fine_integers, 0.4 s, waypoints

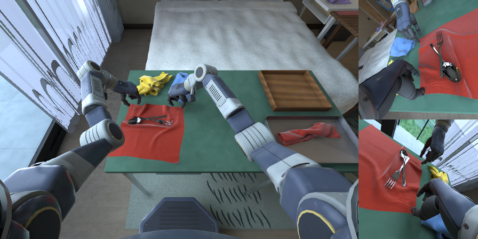R 572 10 836, 0 -1 -100, 29 96 -1, 20, tips 15 23 124, 15 72 126, 6 44 75, -10 41 65, -22 39 59. L 584 228 836, 0 0 -100, -30 95 0, 19, tips 14 -23 125, 15 -71 126, 6 -44 74, -9 -40 66, -22 -39 60. Base. Head 0 57. Camera 73 1 1452, 56 0 -83, 0 -100 0
57167,1019,83596,-4561,-31054,196,2002,1470,2281,12420,1532,7169,12573,649,4397,7451,-977,4072,6547,-2162,3879,5912,58403,22850,83563,4837,-31035,-64,1873,1434,-2336,12460,1534,-7057,12554,604,-4361,7388,-946,-4030,6633,-2155,-3915,5954,0,0,0,-10,9988

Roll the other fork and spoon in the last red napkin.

57202,1070,83132,-4600,-31069,185,1996,1461,2298,12420,1516,7180,12569,647,4396,7460,-977,4072,6553,-2143,3881,5923,58336,22795,83240,4845,-31031,-38,1869,1453,-2357,12425,1581,-7090,12551,600,-4364,7351,-950,-4058,6597,-2108,-3919,5893,-6,-22,2,-15,9982
